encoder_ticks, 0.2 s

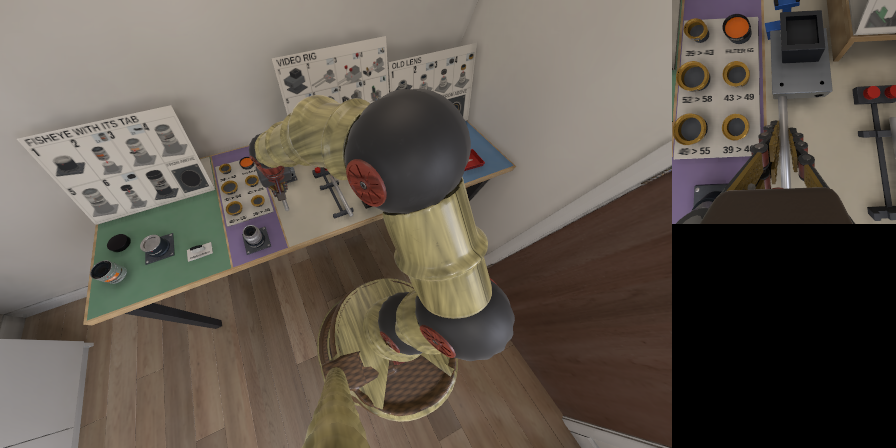R joints -22 -3 36 97 -12 32 29, 577 193 65, 33 2 -94, 5 -100 0, 14. Torso joints 40. Base. Camera 38 171 713, 46 -16 -87, -33 -94 0
1793,2014,2452,3153,1911,2417,2377,14,40,0,0,2048

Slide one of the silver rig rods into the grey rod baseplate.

1800,2037,2446,3129,1915,2421,2365,0,40,0,0,2048
